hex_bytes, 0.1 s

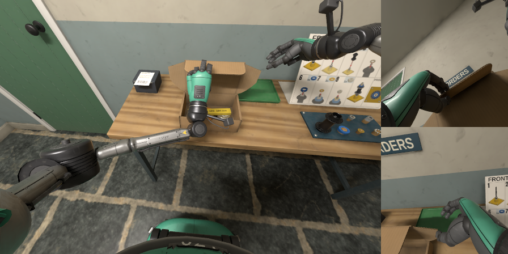R 290 269 506, -62 74 26, 37 -1 93, 38, tips 15 20 125, 24 73 125, 7 73 126, -10 41 66, -21 39 60. L 51 278 475, 10 7 99, 0 100 -7, 4, tips 16 -38 124, 25 -57 126, 7 -57 127, -10 -43 56, -22 -42 51. Base. Head 5 45. Camera 506, -1 79 61, 100 1 0

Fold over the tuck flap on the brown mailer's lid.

8008008008008008009938008008008008008008008008008008008008008008007F478A79C71980E7DADE28008287FF8027BF7F58017C57F480281080E7FB80D80E800800800800800
